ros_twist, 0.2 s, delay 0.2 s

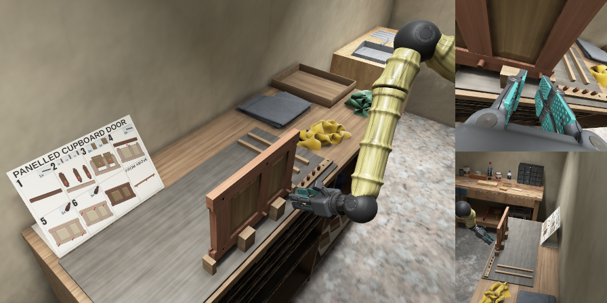R 765 -38 106, 74 -41 -53, -46 -89 5, 28. Base. Camera 680 794 918, 30 -73 -61, -93 -38 0

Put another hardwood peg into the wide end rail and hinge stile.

twist: {linear: {x: -0.023, y: -0.125, z: -0.005}, angular: {x: 0.26, y: 0.60, z: -0.01}}
gripper: {position: 0.028}
cmd_vel: {linear: {x: 0.000, y: 0.000}, angular: {z: 0.00}}
